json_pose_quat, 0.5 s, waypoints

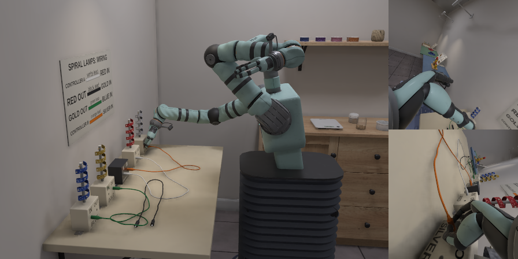R 675 -183 35, 47 -1 -88, 0 100 -1, 1, tips 17 29 90, 16 48 92, 5 37 53. L 217 382 507, 95 -5 -30, -4 -100 4, 81, tips 13 10 103, 18 -89 104, 3 -89 105. Base. Camera 225 1574 659, 11 -95 -28, -99 -11 0
{"right": {"position": [0.675, -0.183, 0.035], "rotation": [0.243, 0.000, 0.970, -0.004], "gripper": 0.001, "thumb": [0.017, 0.029, 0.090], "index": [0.016, 0.048, 0.092], "middle": [0.005, 0.037, 0.053]}, "left": {"position": [0.217, 0.382, 0.507], "rotation": [0.028, 0.807, -0.004, 0.590], "gripper": 0.081, "thumb": [0.013, 0.010, 0.103], "index": [0.018, -0.089, 0.104], "middle": [0.003, -0.089, 0.105]}, "base": [0.000, 0.000, 0.000]}

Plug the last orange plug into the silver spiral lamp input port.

{"right": {"position": [0.677, -0.181, 0.034], "rotation": [0.243, 0.003, 0.970, -0.005], "gripper": 0.004, "thumb": [0.017, 0.027, 0.090], "index": [0.016, 0.049, 0.092]}, "left": {"position": [0.220, 0.380, 0.506], "rotation": [0.027, 0.807, -0.004, 0.590]}}
